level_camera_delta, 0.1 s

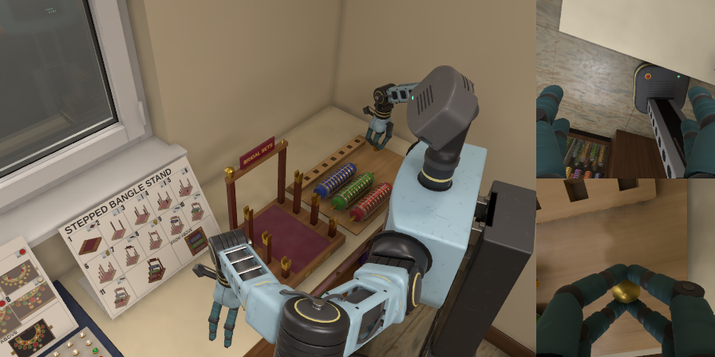R 414 1099 1430, 0 100 0, 81 0 58, 0, tips 19 -5 130, 19 8 130, -19 7 130, -19 -6 130. L -74 918 581, 0 100 0, 43 0 90, 112, tips 19 66 131, 19 -66 131, -19 -66 131, -19 66 131. Base. Camera 1174, 0 66 75, 100 0 0

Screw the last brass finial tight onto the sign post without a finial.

R480463482500482500500t500506497i500489495m500488495r500512494 L500500500500500500500 B500500500
